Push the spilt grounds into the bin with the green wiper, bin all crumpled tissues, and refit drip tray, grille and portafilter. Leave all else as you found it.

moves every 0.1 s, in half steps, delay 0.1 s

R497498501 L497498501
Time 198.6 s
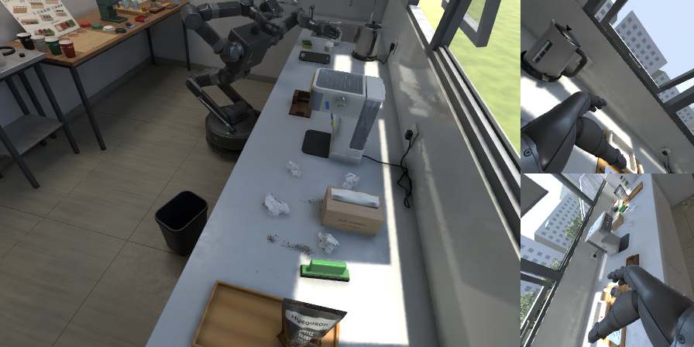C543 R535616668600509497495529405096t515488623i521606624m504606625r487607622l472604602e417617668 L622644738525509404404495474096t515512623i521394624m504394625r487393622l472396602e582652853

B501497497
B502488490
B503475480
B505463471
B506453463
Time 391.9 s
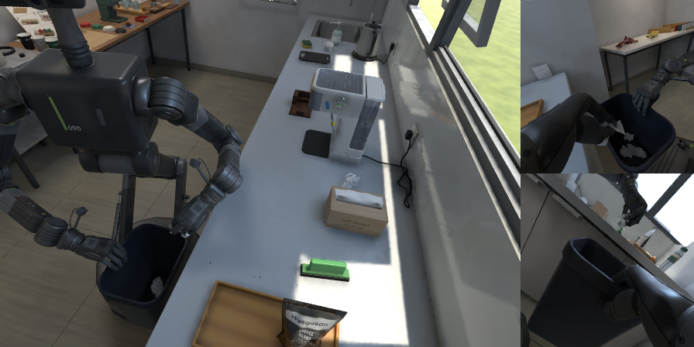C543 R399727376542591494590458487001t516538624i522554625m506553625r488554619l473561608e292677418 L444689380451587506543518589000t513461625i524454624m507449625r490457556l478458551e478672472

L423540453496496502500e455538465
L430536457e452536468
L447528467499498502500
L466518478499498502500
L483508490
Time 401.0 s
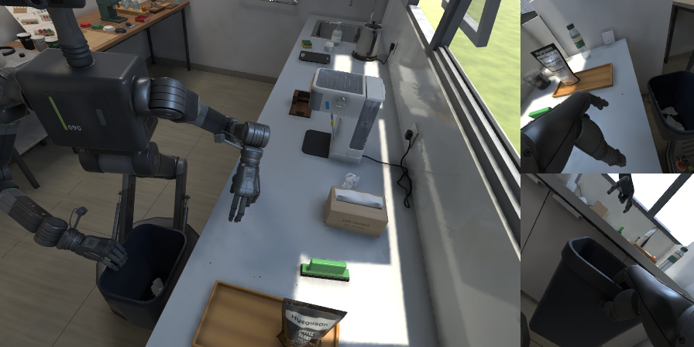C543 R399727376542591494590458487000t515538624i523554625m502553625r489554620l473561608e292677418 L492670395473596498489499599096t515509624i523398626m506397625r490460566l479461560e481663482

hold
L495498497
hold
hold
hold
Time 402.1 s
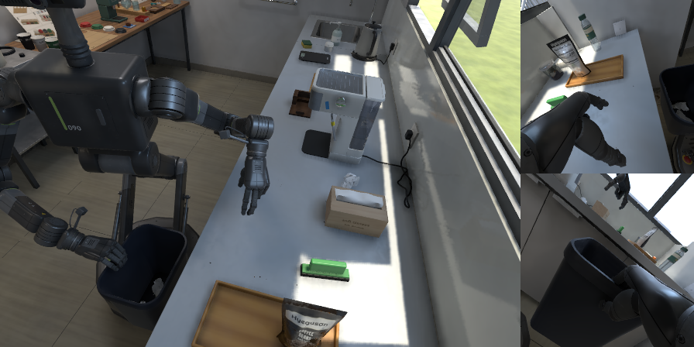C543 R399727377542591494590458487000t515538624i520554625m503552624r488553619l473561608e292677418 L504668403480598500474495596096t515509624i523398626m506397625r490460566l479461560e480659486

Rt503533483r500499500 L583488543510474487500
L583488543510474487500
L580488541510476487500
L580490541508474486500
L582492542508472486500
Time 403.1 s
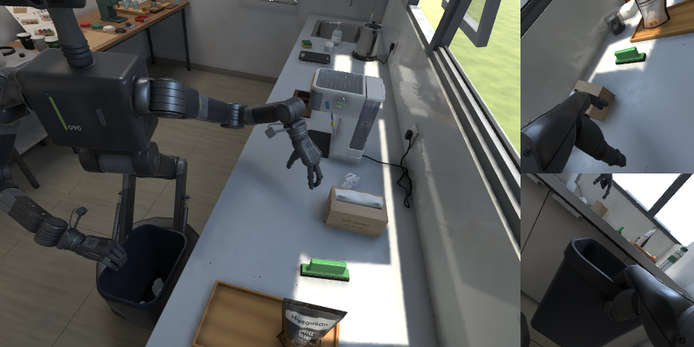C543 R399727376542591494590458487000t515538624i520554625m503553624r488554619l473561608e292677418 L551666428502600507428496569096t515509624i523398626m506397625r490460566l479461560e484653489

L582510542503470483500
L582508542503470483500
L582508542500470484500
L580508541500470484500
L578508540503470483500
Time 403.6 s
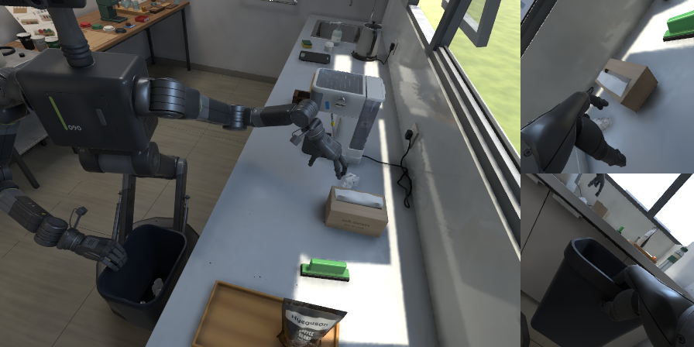C543 R399727376542591494590458487000t515538624i520554625m503553624r488554619l473561608e292677418 L572669439512599510413505549096t515509624i523398626m506397625r490460566l479461560e487653487

L576508537502472485500
L569508533501474487500
L550504522502480489500
L530502513502488492500
L513500505
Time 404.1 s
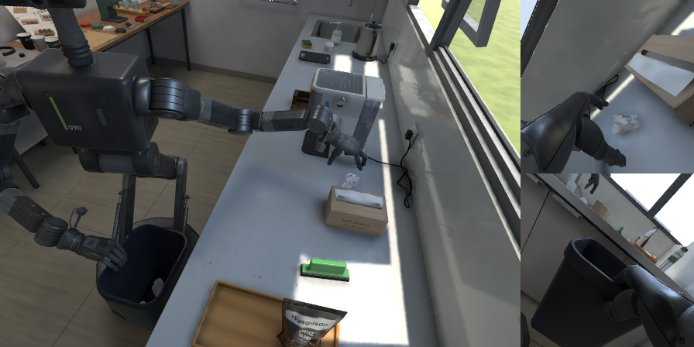C543 R399727376542591494590458487000t515538624i520554625m503553624r488554619l473561608e292677418 L592671450520597515405515526096t515509624i523398626m506397625r490460566l479461560e493653481

hold
hold
hold
hold
hold
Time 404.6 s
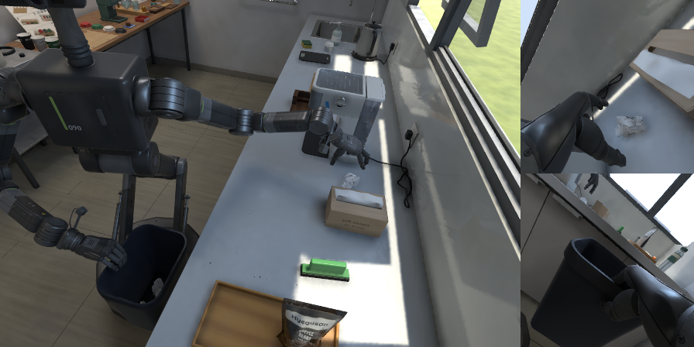C543 R399727376542591494590458487000t515538624i520554625m503553624r488554619l473561608e292677418 L594672451521596516405517524096t515509624i523398626m506397625r490460566l479461560e493653481

hold
hold
Rt502533483m502489494
hold
hold
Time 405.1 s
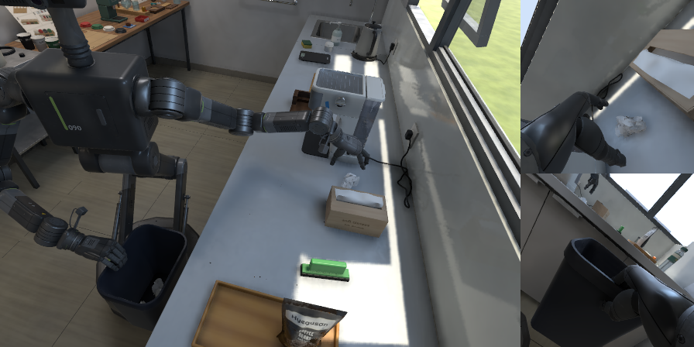C543 R399727376542591494590458487000t515538624i520554625m503553625r488554619l473561608e292677418 L594672451521596516405517524096t515509624i523398626m506397625r490460566l479461560e493653481

hold
hold
hold
hold
hold
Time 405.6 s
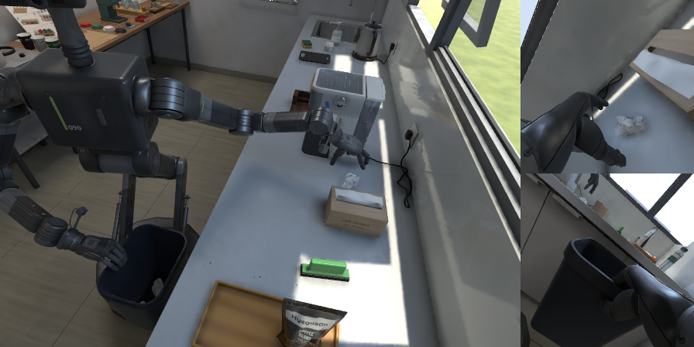C543 R399727376542591494590458487000t515538624i520554625m503553625r488554619l473561608e292677418 L594672451521596516405517524096t515509624i523398626m506397625r490460566l479461560e493653481

hold
L505508499501500503500t500495501i501500500m500503500
L515522497501504505500t500492501i500503500m500505500
L525538496503506506500i500502500m500505500
L532550497502508508500t500495500i500501499m500505500
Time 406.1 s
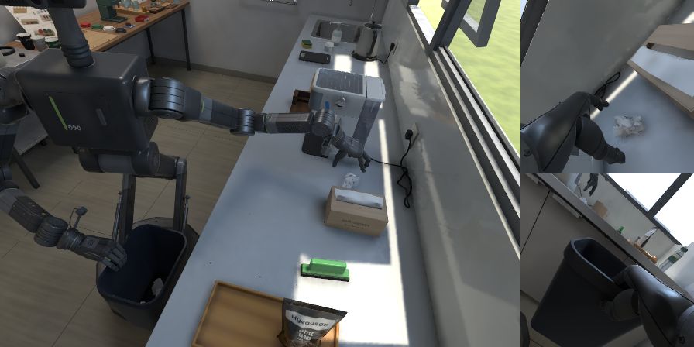C543 R399727376542591494590458487000t515538624i520554625m503553625r488554619l473561608e292677418 L597677451518597517405513527085t515502625i523403627m506401625r490460566l479461560e496652479

L527554497502508508500t500496500i500498498m500505500
L517550498t500496500i500496498m500505500
L507542500t500495500i500491498m500505500
L500534500500500500500t500495500m500505500
L498522499m500505500
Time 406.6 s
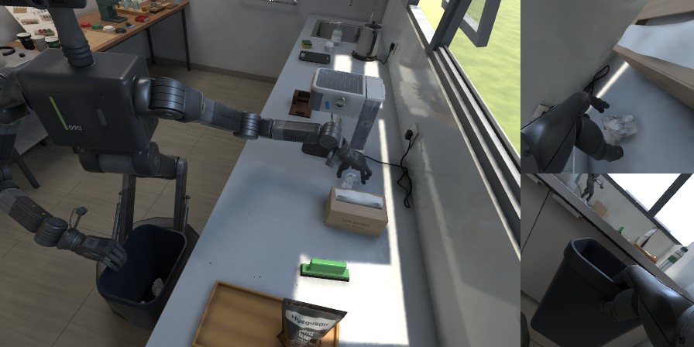C543 R399727376542591494590458487000t515538624i520554625m503553625r488554619l473561608e292677418 L602690451515597517405509530077t516496625i523400626m506408625r490460566l479461560e498653474

L500512500t499496500m500505500
Rr499499500 L498506499t499496500m500505500
Lt500496500m500505500
Lm500505500
Lt501496500m500505500
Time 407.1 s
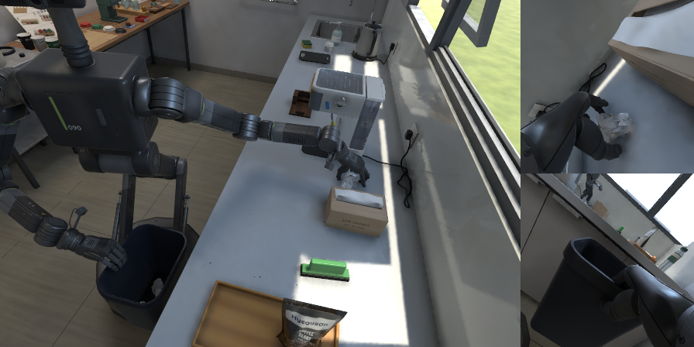C543 R399727376542591494590458487000t515538624i520554625m503553625r487554620l473561608e292677418 L602692451514597517405509530071t515493624i523398626m506416625r490460566l479461560e498653474

Lm500505500
Lt500496500m500505500
Lt500496500m500505500
Lt501496500m500505500
Lt501495500m500505500
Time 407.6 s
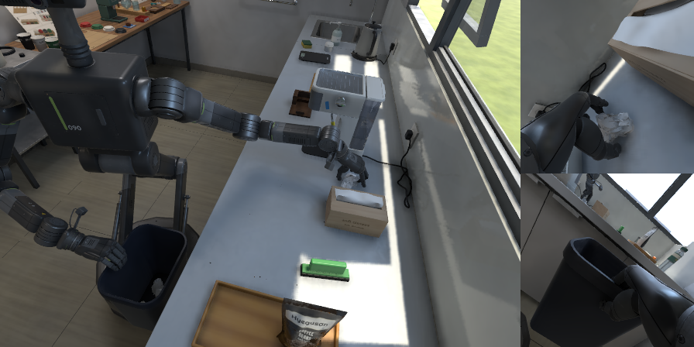C543 R399727376542591494590458487000t515538624i520554625m503553625r487554620l473561608e292677418 L602692451514597517405509530066t514492624i523398625m506423625r490460566l479461560e498653474

Lm500505500
Lt501495500m500505500
Lm500505500
Lt501496500m500505500
Lt501496500m500505500
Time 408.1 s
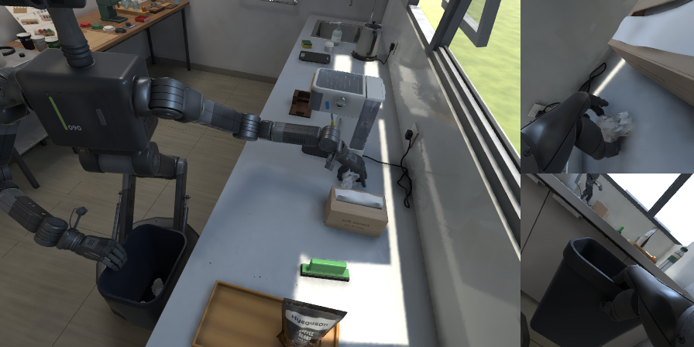C543 R399727376542591494590458487000t515538624i520554625m503553625r487554620l473561608e292677418 L602692451514597517405509530059t514489624i523398625m506431625r490460566l479461560e498653474

Lt501496500m500505500
Lt501496500m500505500
Lt501496500m500505500
Lm500505500
Lt501496500m500505500
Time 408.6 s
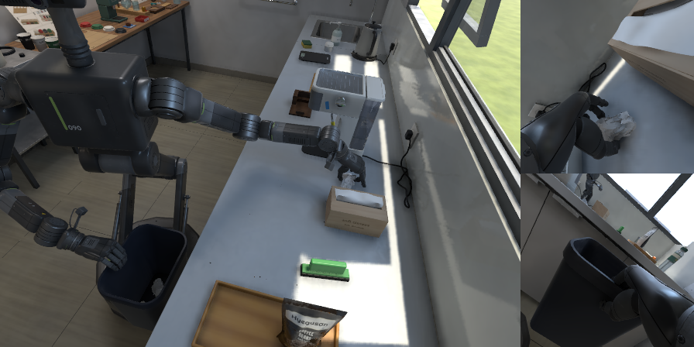C543 R399727376542591494590458487000t515538624i520554625m503553625r487554620l473561608e292677418 L602692451514597517405509530053t514486624i523398625m506438625r490460566l479461560e498653474

Lm500505500
Lt500496500m500505500
Lt500496500m500505500
Lm500505500
Lt501496500m500506500
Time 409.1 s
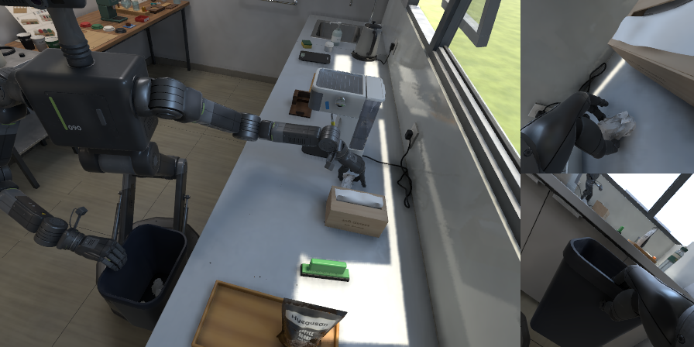C543 R399727376542591494590458487000t515538624i520554625m503553625r487554620l473561608e292677418 L602693451514597517405509530047t514484624i523398625m506445626r490460566l479461560e498653474

L498494499t501496500m500506499
L498488499t501496500m500506499
L498476499t500496500m500505499
L497460498t500496500
L489444498t500496500m500502500
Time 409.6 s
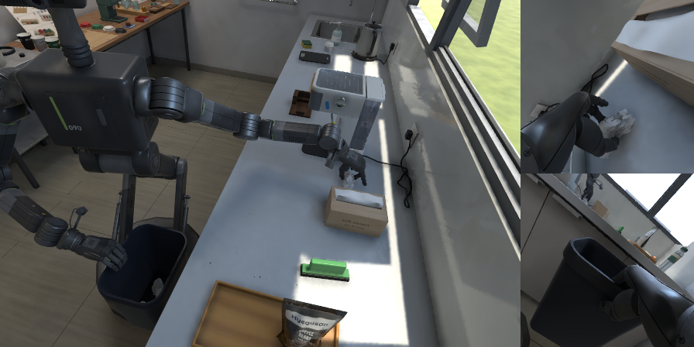C543 R399727376542591494590458487000t515538624i520554625m503553625r487554620l473561608e292677418 L602688451515597517405509530040t515480624i523398625m506452625r490460566l479461560e498652475

L483430502t500496500
L481424505t500495500
L482422503
L484440500t499495500
L488460500t499495500
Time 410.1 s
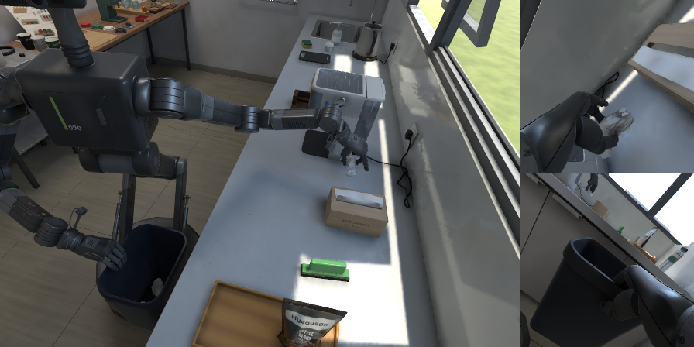C543 R399727377542591494590458487000t515538624i520554625m503553625r487554620l473561608e292677418 L598670452515597517405509530035t516475625i523398625m506452626r490460566l479461560e499647479

L493480500t499495500
Lt500494499
L499496497t500494499
hold
hold
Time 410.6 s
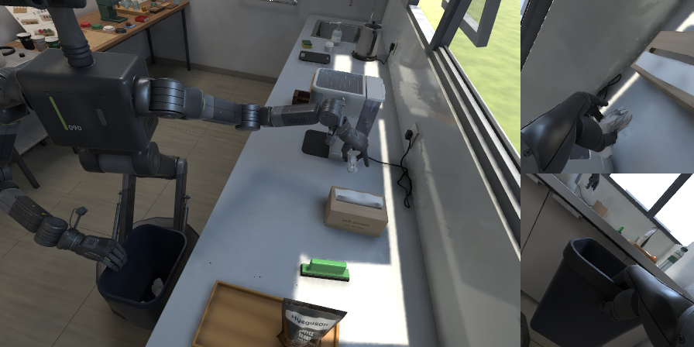C543 R399727376542591494590458487000t515538624i520554625m503553625r487554620l473561608e292677418 L597668452515597517405509530031t516470625i523398625m506452626r490460566l479461560e499647480

Lt499496500
hold
Lt499495500
Lt499494499
Lt499493499
Lt499493499
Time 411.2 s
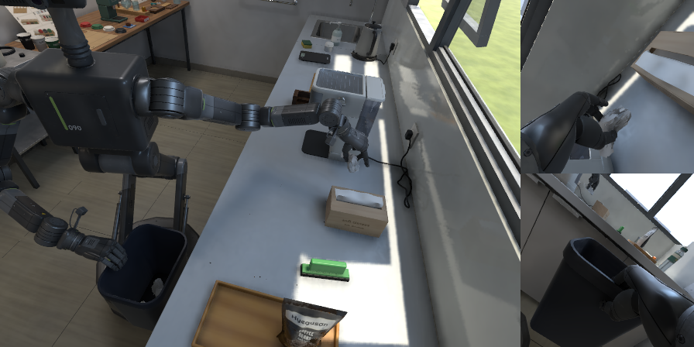C543 R399727376542591494590458487000t515538624i520554625m503553625r487554620l473561608e292677418 L597668452515597517405509530029t516468625i523398625m506451626r490460566l479461560e499647480

hold
Lt499495499i498495498
Li499502500
Li499515503
Li502516503
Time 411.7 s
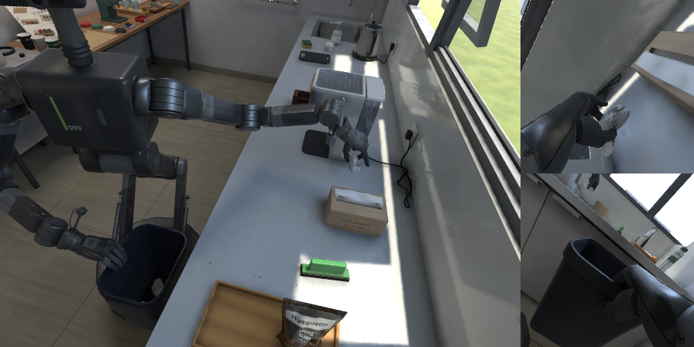C543 R399727376542591494590458487000t515538624i520554625m503553625r487554620l473561608e292677418 L597668452515597517405509530026t516466625i522400626m507450627r490460566l479461560e499647480

Li501516502
Li500516501
Li499516500
Li499513499
Li499510499
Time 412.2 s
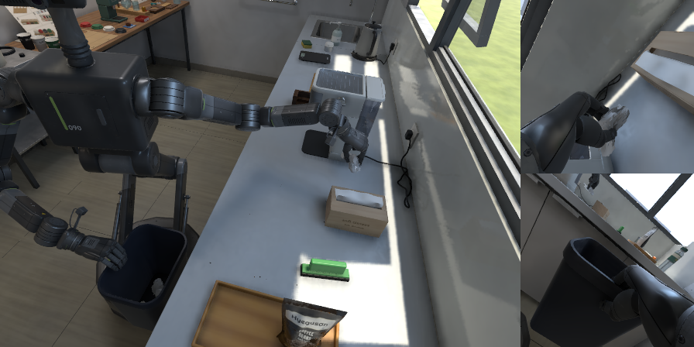C543 R399727376542591494590458487000t515538624i520554625m503553625r487554620l473561608e292677418 L597668452515597517405509530011t517466625i522430629m507450627r490460566l479461560e499647480

Li500507499
Li500505499
Li500502499
Li500502499
Li499504498
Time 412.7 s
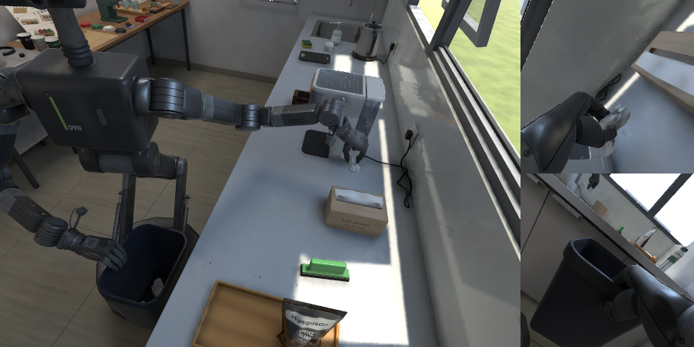C543 R399727376542591494590458487000t515538624i520554625m503553625r487554620l473561608e292677418 L597668452515597517405509530006t517466625i522439628m507450627r490460566l479461560e499647480

Li499507498
hold
L498496499
hold
hold
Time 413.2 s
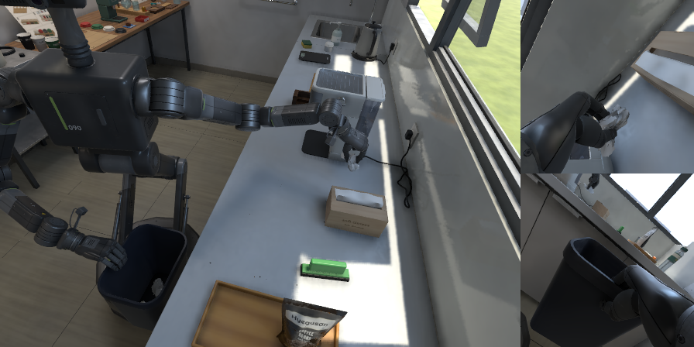C543 R399727376542591494590458487000t515538624i520554625m503553625r487554620l473561608e292677418 L597667452515597517405509530004t516466625i521445626m507450627r490460566l479461560e499647480

hold
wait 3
Rt502532484r500498499
hold
hold
L483496493498504503500
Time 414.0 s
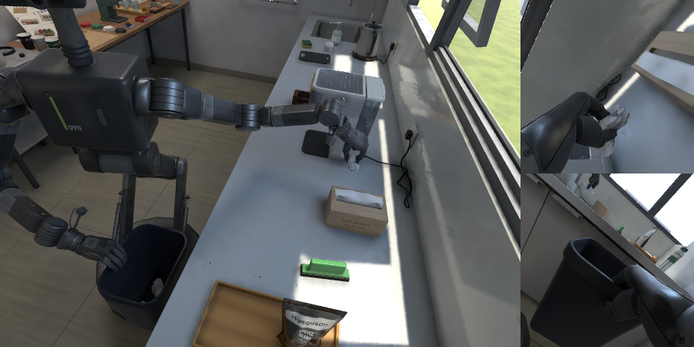C543 R399727376542591494590458487000t514538624i520554625m503553625r487554620l473561608e292677418 L597667452515597517405509530004t516466625i521445626m507450627r490460566l479461560e499647480

L465494484494510506500
L443494474490516510500
L423494465487522515500
L410494460485526519500
L407494458484526521500
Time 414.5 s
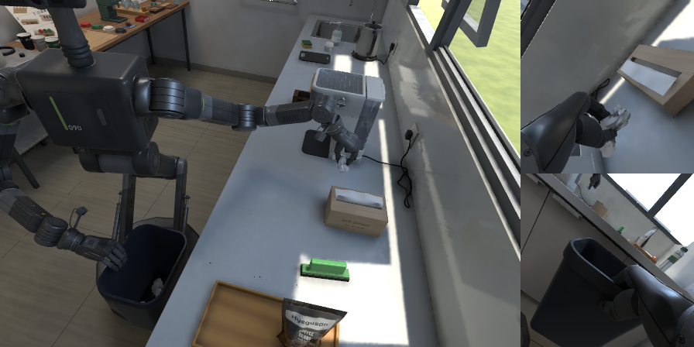C543 R399727376542591494590458487000t514538624i520554625m503553625r487554620l473561608e292677418 L586667447509599509409504540004t516466625i521445626m507450627r490460566l479461560e494649483

L405494457483526522500
L403494456481528521500
L403494456481528521500
L403494456483528522500
L405496457484528521500
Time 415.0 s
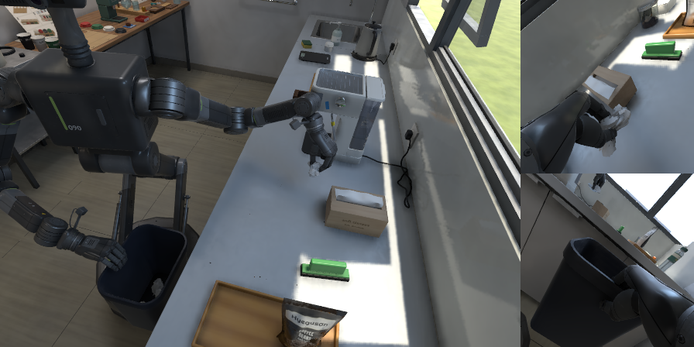C543 R399727376542591494590458487000t514538624i520554625m503553625r487554620l473561608e292677418 L557666434488599491423497564004t516466625i521445626m507450627r490460566l479461560e485656485

L405496457482528520500
L403496456481528521500
L404496454483528522500
L406496455484528521500
L404498454484528521500e475510507
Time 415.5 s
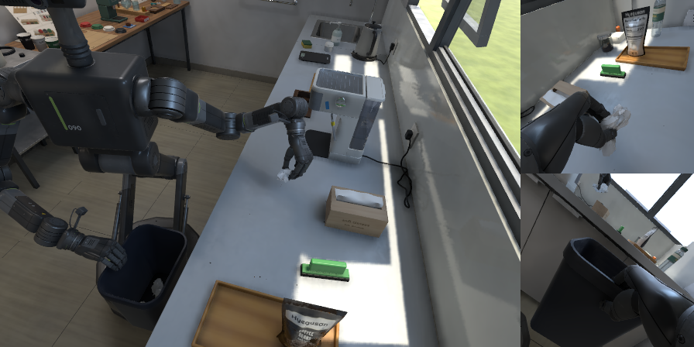C543 R399727376542591494590458487000t514538624i520554625m503553625r487554620l473561608e292677418 L530665422467593482443496582004t516466625i521445626m507450627r490460566l479461560e478663484

L405502452484528516500e472502516
L403508451487530511500
L403512449490530506500
L404516447490530501500
L405518448491530499500
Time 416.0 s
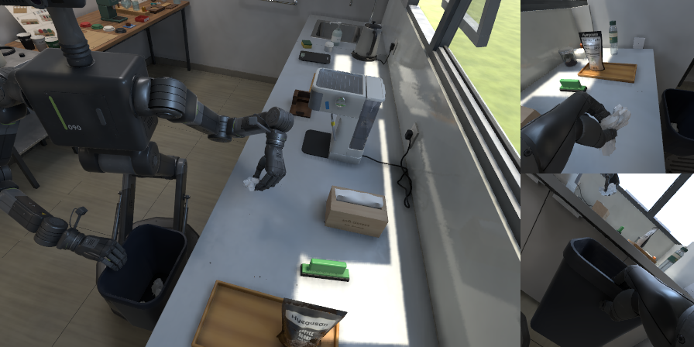C543 R399727376542591494590458487000t514538624i520554625m503553625r487554620l473561608e292677418 L504667409453587483468502595004t516466625i521445626m507450627r490460566l479461560e470667484

L404516450491530499500
L403516449491530499500
L405518448491530499500
L408520447491530499500
L413524447491530499500e485528466
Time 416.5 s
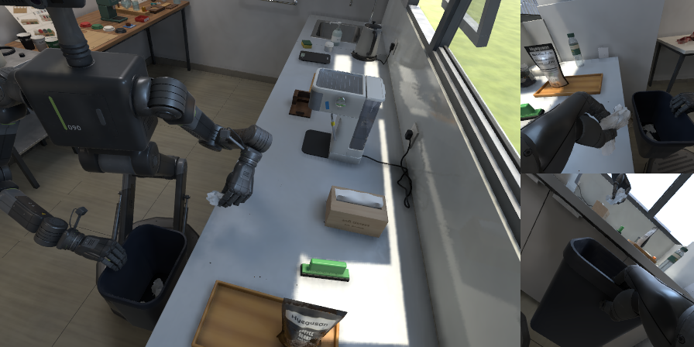C543 R399727376542591494590458487000t514538624i520554625m503553625r487554620l473561608e292677418 L478673396450586490497510599004t516466625i521445626m507450627r490460566l479461560e465674478

L415530447491530499500e495516476
L414538448493528500500e504506489
L409540454493528500500
L406542459491526499500
L407544458492526498500e493514475
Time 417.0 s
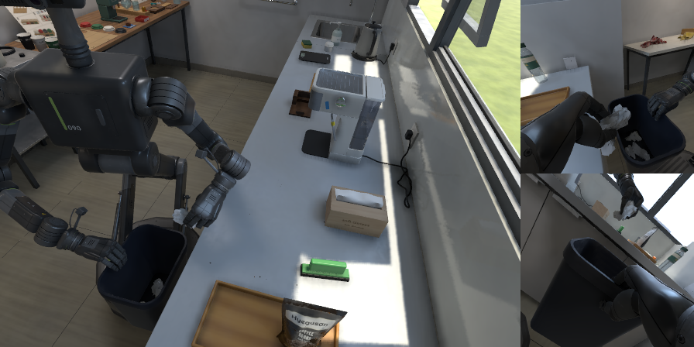C543 R399727376542591494590458487000t514538624i520554625m503553625r487554620l473561608e292677418 L453683383448585498525517595004t516466625i521445626m507450627r490460566l479461560e463678472

Rt501532484 L411548454492526498500e512510472
L419550456491526499500
L426546460493524500500
L444534470496516500500
L464522479497510498500
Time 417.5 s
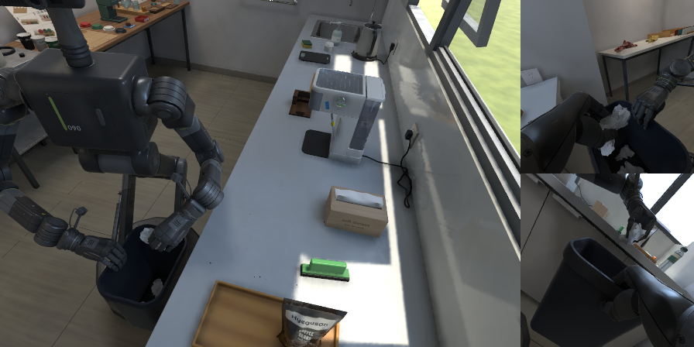C543 R399727376542591494590458487000t514538624i520554625m503553625r487554620l473561608e292677418 L431695372449586504547523585004t516466625i521445626m507450627r490460566l479461560e463682462

L483510490
hold
hold
L501500498
hold
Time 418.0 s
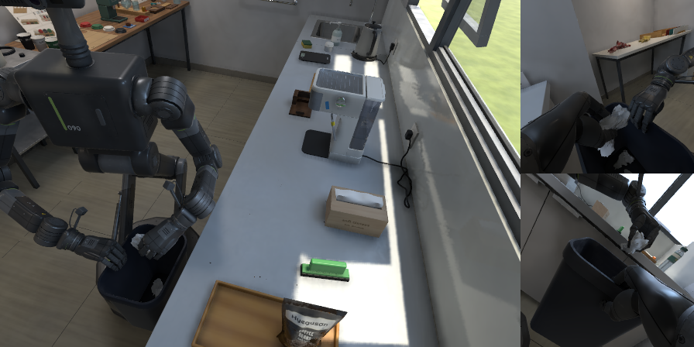C543 R399727376542591494590458487000t514538624i520554625m503553625r487554620l473561608e292677418 L428697370450586505549524584004t516466625i521445626m507450627r490460566l479461560e463683461

hold
hold
hold
hold
hold
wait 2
